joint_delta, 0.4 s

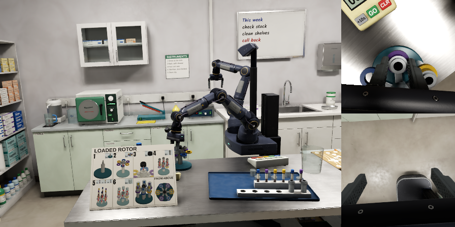R joints 43 -25 2 87 -25 92 41, 170 -494 423, 1 -28 -96, -100 -4 0, 110. L joints 8 47 -19 58 -10 61 26, 612 433 119, 13 12 -98, 68 -73 0, 31. Torso joints 589. Base. Camera 662 2105 690, -2 -98 -19, -100 3 -4

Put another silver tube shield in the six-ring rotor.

L500498501493501511498513 B500500500
